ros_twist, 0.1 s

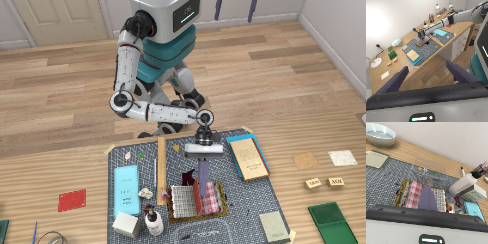R 588 -542 832, 44 -68 -58, -72 -65 23, 0. L 340 50 1123, 26 -74 -62, -97 -20 -16, 128. Camera 722 -847 1672, -35 49 -80, 82 58 0

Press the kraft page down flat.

right_twist: {linear: {x: -0.095, y: -0.086, z: -0.044}, angular: {x: 0.02, y: -0.12, z: 0.02}}
right_gripper: {position: 0.000}
left_twist: {linear: {x: 0.000, y: 0.000, z: 0.000}, angular: {x: 0.00, y: 0.00, z: 0.00}}
left_gripper: {position: 0.128}
